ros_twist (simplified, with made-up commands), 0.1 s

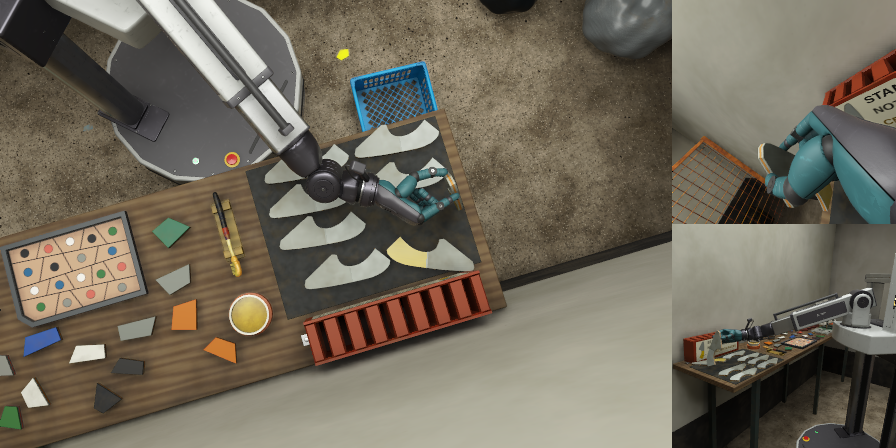R 752 -112 984, 62 78 -5, 78 -62 0, 17, tips 15 18 122, 15 67 123, 7 33 70, -8 28 64, -17 31 56. Base. Camera 644 -355 2144, -4 8 -100, 90 44 0

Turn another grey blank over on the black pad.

twist: {linear: {x: 0.009, y: 0.035, z: -0.089}, angular: {x: -0.01, y: 0.00, z: 0.17}}
gripper: {position: 0.002}
thumb: {thumb_x: 0.000, thumb_y: 0.000, thumb_z: 0.000}
index: {index_x: 0.000, index_y: 0.000, index_z: 0.000}
middle: {middle_x: 0.000, middle_y: 0.000, middle_z: 0.000}
ring: {ring_x: 0.000, ring_y: 0.000, ring_z: 0.000}
little: {little_x: 0.000, little_y: 0.000, little_z: 0.000}
cmd_vel: {linear: {x: 0.000, y: 0.000}, angular: {z: 0.00}}
